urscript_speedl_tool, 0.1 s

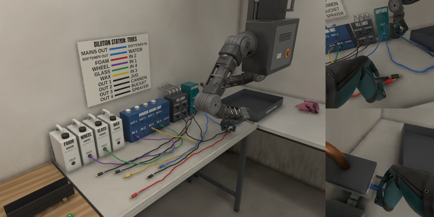R 316 753 1790, -47 88 7, 72 33 61, 2, tips 17 34 106, 18 56 108, 7 45 63, -10 42 56. L 410 760 1391, 23 92 30, 78 1 -63, 10, tips 17 -29 106, 17 -65 107, 6 -44 74, -10 -40 66. Base. Camera 789, -1 39 92, 100 3 0

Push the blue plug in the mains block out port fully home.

speedl(in_tool([0.029, 0.002, 0.006, 0.00, 0.00, 0.00]), a=5) # right
rq_move(255) # right
set_thumb([0.000, 0.000, 0.000]) # right
set_index([0.000, 0.000, 0.000]) # right
set_middle([0.000, 0.000, 0.000]) # right
set_ring([0.000, 0.000, 0.000]) # right
speedl(in_tool([0.000, 0.000, 0.000, 0.00, 0.00, 0.00]), a=5) # left
rq_move(227) # left
set_thumb([0.000, 0.000, 0.000]) # left
set_index([0.000, 0.000, 0.000]) # left
set_middle([0.000, 0.000, 0.000]) # left
set_ring([0.000, 0.000, 0.000]) # left
set_base([0.000, 0.000, 0.00])
